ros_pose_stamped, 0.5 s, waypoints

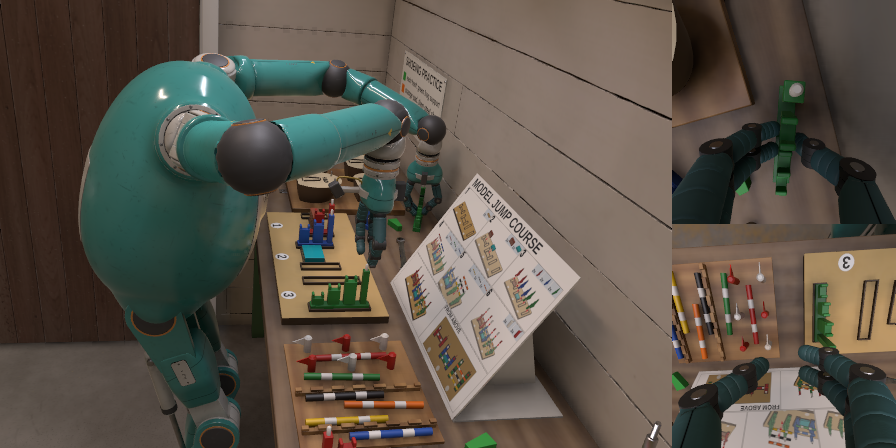R 314 -337 185, 0 0 -100, 0 100 0, 28, tips 0 -23 146, 12 22 146, -12 22 147. L 573 175 42, 7 19 -98, 95 -32 1, 9, tips 0 14 146, 12 -11 147, -12 -12 147. Base. Camera 59 -1272 685, 18 89 -42, 98 -16 9
right_pose: {position: {x: 0.3140, y: -0.3372, z: 0.1851}, orientation: {x: 0.000, y: -1.000, z: 0.001, w: 0.001}}
right_gripper: {position: 0.0280}
right_thumb: {thumb_x: 0.0000, thumb_y: -0.0233, thumb_z: 0.1456}
right_index: {index_x: 0.0115, index_y: 0.0218, index_z: 0.1463}
right_middle: {middle_x: -0.0115, middle_y: 0.0219, middle_z: 0.1467}
left_pose: {position: {x: 0.5734, y: 0.1753, z: 0.0418}, orientation: {x: -0.807, y: -0.581, z: -0.085, w: 0.054}}
left_gripper: {position: 0.0089}
left_thumb: {thumb_x: 0.0000, thumb_y: 0.0143, thumb_z: 0.1459}
left_index: {index_x: 0.0115, index_y: -0.0114, index_z: 0.1472}
left_middle: {middle_x: -0.0115, middle_y: -0.0120, middle_z: 0.1470}
base: {forward: 0.0000, left: 0.0000, turn_left: 0.000}

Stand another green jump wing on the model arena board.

right_pose: {position: {x: 0.3141, y: -0.3371, z: 0.1851}, orientation: {x: 0.000, y: -1.000, z: 0.002, w: 0.001}}
right_gripper: {position: 0.0286}
right_thumb: {thumb_x: 0.0000, thumb_y: -0.0238, thumb_z: 0.1456}
right_index: {index_x: 0.0115, index_y: 0.0219, index_z: 0.1462}
right_middle: {middle_x: -0.0115, middle_y: 0.0222, middle_z: 0.1463}
left_pose: {position: {x: 0.5671, y: 0.1691, z: 0.0780}, orientation: {x: -0.819, y: -0.565, z: -0.086, w: 0.053}}
left_gripper: {position: 0.0000}
left_thumb: {thumb_x: 0.0000, thumb_y: -0.0017, thumb_z: 0.1389}
left_index: {index_x: 0.0115, index_y: -0.0004, index_z: 0.1422}
left_middle: {middle_x: -0.0115, middle_y: 0.0007, middle_z: 0.1415}
base: {forward: 0.0000, left: 0.0001, turn_left: 0.000}
